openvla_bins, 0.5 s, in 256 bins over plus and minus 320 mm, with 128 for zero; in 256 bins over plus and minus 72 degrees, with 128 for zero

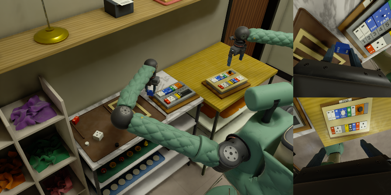R 596 -245 1814, 0 75 66, 81 -39 44, 110. L 26 -45 1823, 0 75 66, 94 23 -25, 44. Base. Camera 2130, 0 -75 -67

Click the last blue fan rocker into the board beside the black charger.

128 128 128 128 128 128 255 148 125 130 128 83 88 79 128 128 128
